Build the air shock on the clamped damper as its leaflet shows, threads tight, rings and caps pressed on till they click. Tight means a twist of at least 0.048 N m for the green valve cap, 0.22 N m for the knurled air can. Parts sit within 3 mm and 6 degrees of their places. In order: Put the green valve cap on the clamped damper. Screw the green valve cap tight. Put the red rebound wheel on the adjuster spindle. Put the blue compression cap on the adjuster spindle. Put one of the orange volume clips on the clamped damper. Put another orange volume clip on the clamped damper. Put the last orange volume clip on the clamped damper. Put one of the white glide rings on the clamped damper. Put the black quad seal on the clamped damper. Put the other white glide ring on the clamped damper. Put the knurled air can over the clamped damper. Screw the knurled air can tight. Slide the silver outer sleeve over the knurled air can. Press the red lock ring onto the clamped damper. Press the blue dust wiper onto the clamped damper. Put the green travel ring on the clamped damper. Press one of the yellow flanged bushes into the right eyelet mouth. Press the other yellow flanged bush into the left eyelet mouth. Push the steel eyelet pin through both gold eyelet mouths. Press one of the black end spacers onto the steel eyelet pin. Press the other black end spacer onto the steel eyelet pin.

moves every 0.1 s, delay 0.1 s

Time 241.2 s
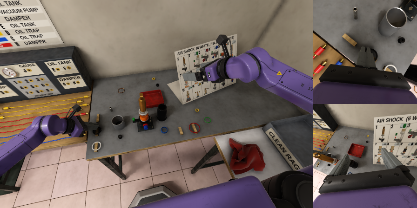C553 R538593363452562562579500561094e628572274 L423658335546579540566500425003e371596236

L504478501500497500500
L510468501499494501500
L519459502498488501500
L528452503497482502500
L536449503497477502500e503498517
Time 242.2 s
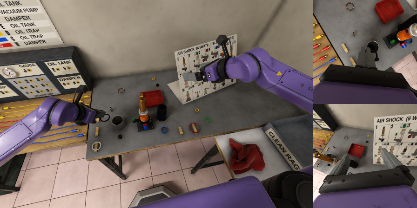C553 R538593363452562562579500561094e628572275 L444625337520583552593500464003e374592251

L543445504502472501500
L543446503502472500500
L542447503503472500500e543467563
L541450503504473500500
L538459502504477500500
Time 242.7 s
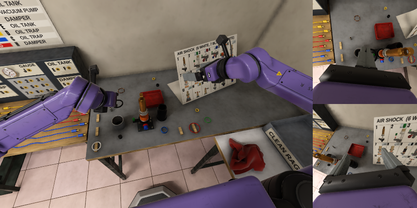C553 R538593363452562562579500561094e628572275 L461603339498581559600500502003e388582276

L533470502504482500500
L525484502502488500500
L516494502
L508500501
hold
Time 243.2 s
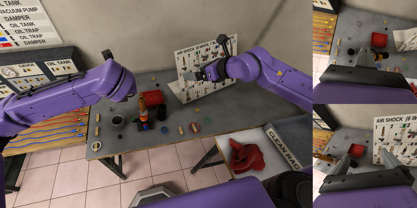C553 R538592363452562562579500561094e627572275 L471595340488579560598500520003e399573285

hold
hold
hold
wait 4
L503500500
L506500501
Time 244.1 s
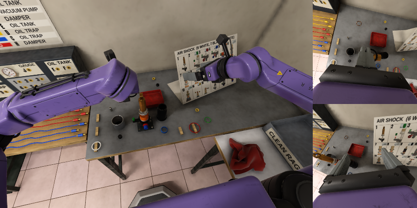C553 R538592363452562562579500561094e628572275 L472596340488579560598500520003e400573286

L512500502
L517500504501500500500
L518502504
L517504504
L512507502
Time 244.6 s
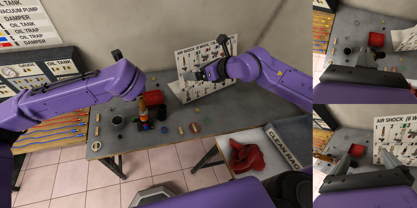C553 R538592363452562562579500561094e627572275 L477596341488579560598500520003e404572288

L507510501500500499500
L503513500
L501515500
L500516500
L500515500
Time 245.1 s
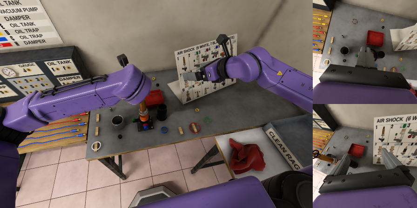C553 R538592363452562562579500561094e628572275 L479601341488579560598499520003e406575289

L500512500
L500509500
hold
hold
hold
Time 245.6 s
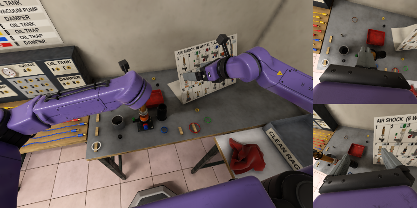C553 R538592363452562562579500561094e628572275 L479605341488579560598499520003e405577289

hold
L499500499500500500514
L499499499500500500505
L501497500
L501493500
L500487500
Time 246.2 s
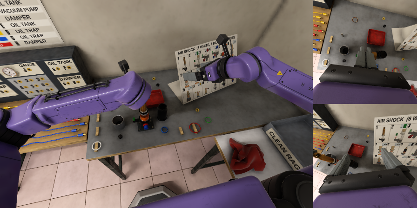C553 R538592363452562562579500561094e627572274 L479604341488579560598500520007e405577289

L498482500
L498480500
L499483500
L501488500501500500528
L503493500503500501500
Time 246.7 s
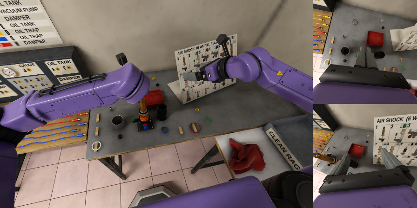C553 R538592363452562562579500561094e628572275 L479598341488579561598499520024e405573289

L506496500507500502500
L509498500512500503500
L512498500515500503500
L514499501517500503500
L512499501516500503500
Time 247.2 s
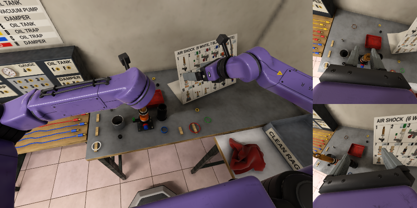C553 R538592363452562562579500561094e628572275 L482596341486570570598500520035e408571290

L510499500513500503500e508499504
L506503500509500502500e506503503
L503511500e504507502
L501524500
L500536500
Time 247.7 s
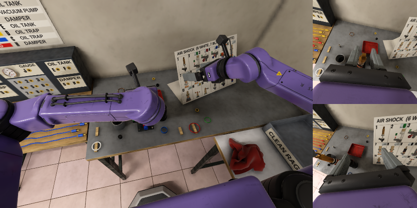C553 R538593363452562562579500561094e628572274 L485600342484558580598500520035e410573291

L500546499
L500550500
L500548500
L500540499
L500529499
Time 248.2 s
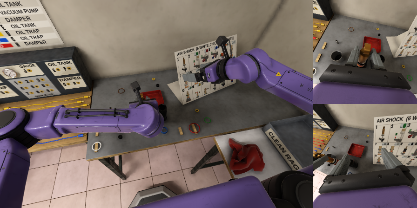C553 R538593363452562562579500561094e628572274 L485618342484558580598500520035e410583290

L500519499
L500511500
L500508500
L500506500
L500505500
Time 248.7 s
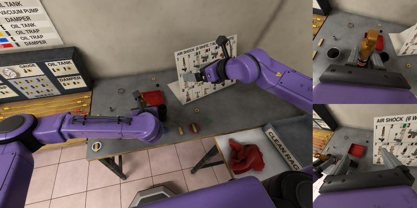C553 R538593363452562562579500561094e628572274 L485624342484558580598500520035e410586290

L500504500
L500503500
L500503499500500500504
L500503499
L500504499
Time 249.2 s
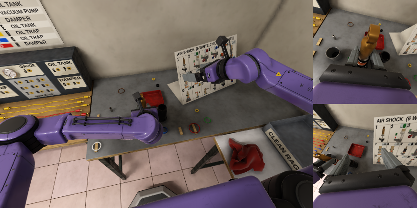C553 R538593363452562562579500561094e628572274 L485626342484558580598500520039e410586290

L500504500
L500504500
L500504500
L499504500
hold
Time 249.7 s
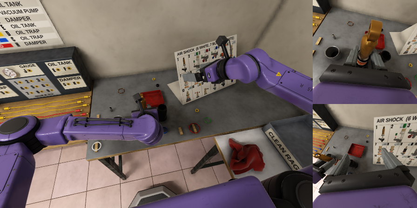C553 R538593363452562562579500561094e628572274 L485627342484558580598500520039e410587290

hold
hold
L500500496
L501497491
L503492482
R499500500 L504485475500501500500
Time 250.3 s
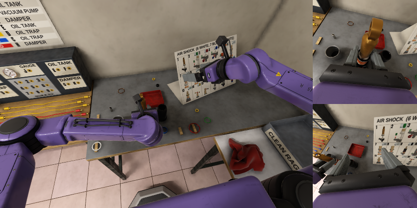C553 R538593363452562562579500561094e628572274 L485626339484558580598500520039e411586290

R494499497 L499478472500502500500
R486499494500500500470 L491472474499504500500
R471500488 L477467483498506500500e466488485
R457500483 L465464492498508500500e452495474
R444500478500499500500 L456461500498510500500
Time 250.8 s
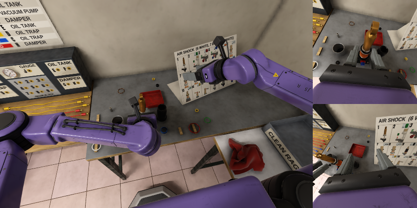C553 R531593360452562562579500561064e625572279 L480615331489559580599500513039e402580287

R437499476 L451460503499511500500
R434500474 L450459505499511500500
R433500473500499500500 L449459505499511500500
R433500473e456498554 L448463505499512500500
R433500473500499500500e448498553 L446468505500512500500
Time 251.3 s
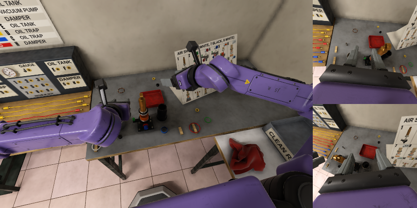C553 R508593351451562562579500562064e613572299 L463600332500561579600500500039e380579267

R433500473e441496550 L443477506500512500500
R433500473500499500500 L440485506500512500500
R433499473 L438492506500512500500
R434500473 L438496506500512500500
R436503473501499500500 L440498505500511499500
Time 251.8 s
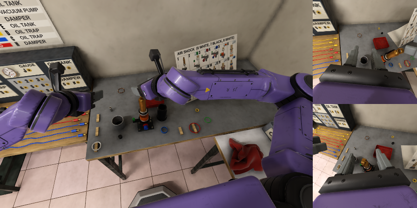C553 R478593340451562561578500563064e588569317 L437593335515562577598500481039e368578239

R439508474 L445499505501510499500
R446519475500498500500 L456499504501508499500
R453529476 L469499503501506500500
R460542477 L482499502
R464550478e456524503 L492500501
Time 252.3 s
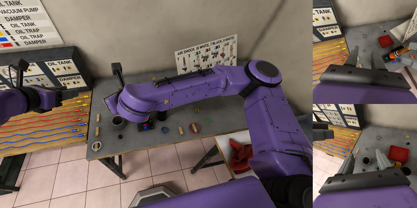C553 R457601330450562560577500564064e564568323 L420592336524561576595500470039e366574224

R466556478500499501500
R466559477
R466559477500498501500
R467560477
R467560477
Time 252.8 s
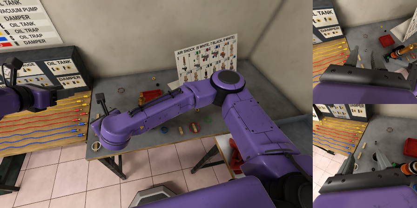C553 R442623321449562560576500564064e547579322 L420592337524561575595500470039e366574223

R467560477500499500500
R469557478
R471552480500499500500
R478541484
R484530489500499500500
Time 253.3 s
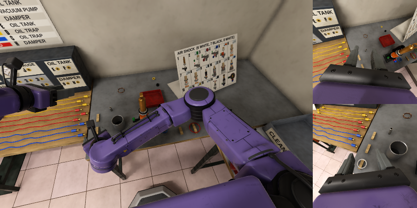C553 R430645313449562560576500565064e532591316 L420592337524561575595500470039e366574223

R492518494
R497509497500499500500
hold
hold
hold
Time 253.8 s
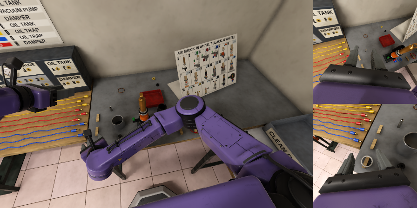C553 R428649311448561559575500566064e529594314 L420592337524561575595500470039e366574223

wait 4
R500503500500500500491
R500506501
R500512501
R499516501
R500519500
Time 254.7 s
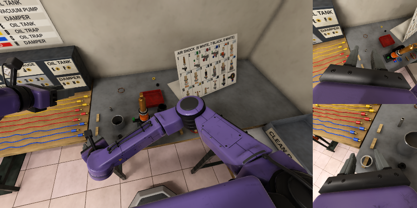C553 R428651312448562559575500566055e529596313 L420592337524561575595500470039e366574223

R500518500
R500514500
R500510500
hold
hold
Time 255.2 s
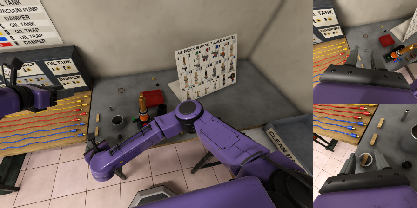C553 R427658312448562559575500566055e529599312 L420592337524561575595500470039e366574223

hold
R500500500500500500482
hold
hold
hold
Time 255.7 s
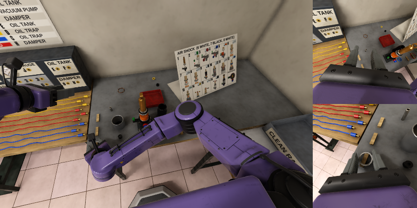C553 R427658312448562559575500566043e529599312 L420592337524561575595500470039e366574223

R500500500500500500493
R500500500500500500504
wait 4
R500495500
R501490500
R505479501500498500500
R510470503499496500500
R519461507499493499500
R528456510499490499500
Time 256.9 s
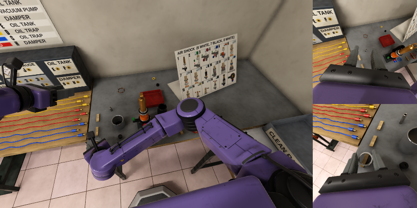C553 R429651312447562558574500568043e533594316 L420592337524561576595500470039e366574223

R536453513499487498500
R541452514499485498500
R544451515499484499500
R545452515499483499500
R545452515499483499500e574475501
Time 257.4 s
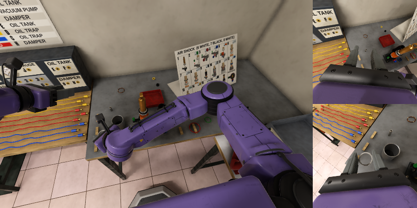C553 R444633317438564546560500580043e558582323 L420592336524561576595500470039e366574223

R545451515499483499500
R545451515500483500500
R545451515500483501500
R545451515500483501500
R544451515500483501500
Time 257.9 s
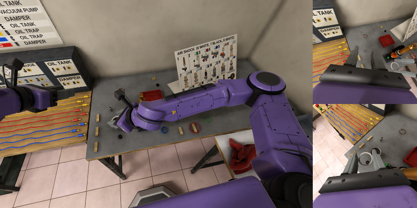C553 R464612324429564529538500593043e586572318 L420592336524561576595500470039e366574223

R544452516500483501500
R542454519500484502500e546491471
R537461524500484503500
R530471530500485503500
R521485532500487502500
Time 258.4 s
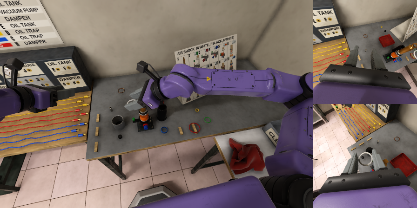C553 R479596330424563514518500598043e604568308 L420592337524561576595500470039e366574223

R513498530500490502500
R507505522500493501500
R503508513
hold
hold
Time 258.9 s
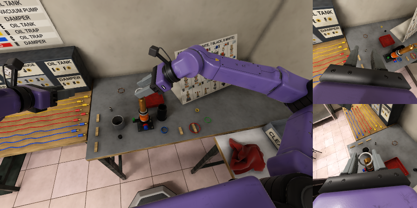C553 R483596340422562505506500600043e605571307 L420592336524561575595500470039e366574223

R500501500
R500501500
hold
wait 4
R500502500
R500505500
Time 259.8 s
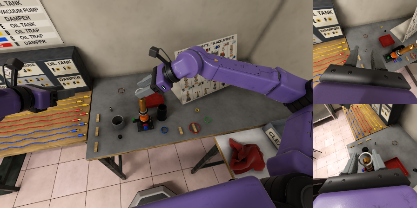C553 R483597340422562505507500600043e605571307 L420592337524561575595500470039e366574223

R500513500
R500521500
R500533500500500501500
R500542500
R500549500
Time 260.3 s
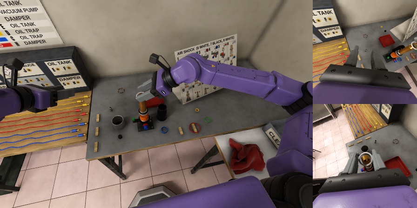C553 R483606340421561505506500600043e605574307 L420592337524561575595500470039e366574223

R500550500
R500545500
R500537500
R500527500
R501519500
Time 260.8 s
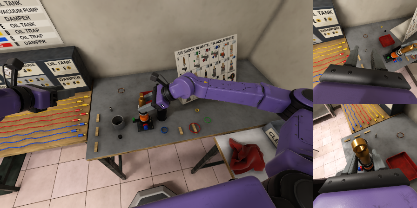C553 R483624340421561505506500600043e604580307 L420592336524561575595500470039e366574223

R501513500
R501510500
R500507500
R500505500
hold
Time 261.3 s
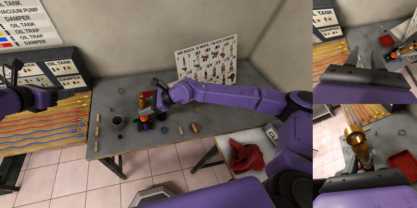C553 R483627340421561505506500600043e604581307 L420592337524561576595500470039e366574223

hold
R500500501500500500500
hold
hold
hold
R500500500
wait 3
R500500500500500500514
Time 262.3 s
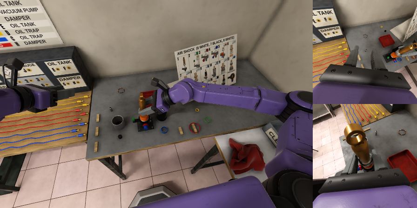C553 R483627340421561505507500600043e604581307 L420592337524561576595500470039e366574223

R500500500500500500509
hold
R500500500
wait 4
R504500500
R509499500501500499500
R519495499
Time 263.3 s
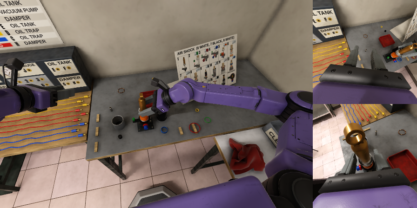C553 R485627340421561505507500600052e605581306 L420592336524561575595500470039e366574223

R527491499
R536489503500500500500
R542490508500500501500
R543499515
R541509519500500502526
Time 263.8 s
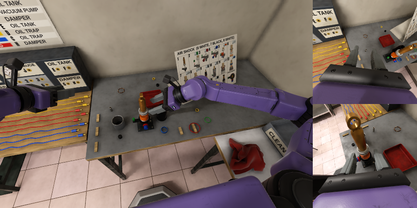C553 R500624343421561506507499600052e614579298 L420592337524561576595500470039e366574223

R536524520500500503500
R531535519
R526542517500500503500
R522542515
R516535511
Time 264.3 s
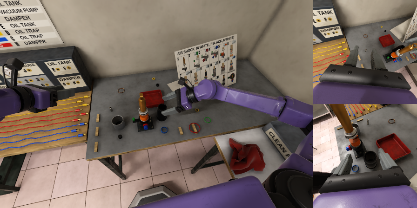C553 R511638350418558506507500600078e617583293 L420592336524561575595500470039e366574223

R511525508500500501500
R506515504
hold
hold
hold
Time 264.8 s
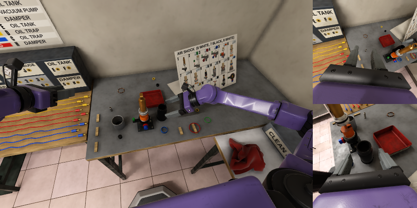C553 R513643351418557506507500600078e616585294 L420592337524561575595500470039e366574223

hold
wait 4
R497502500500500500487
R493505501
R486510501
R481515502
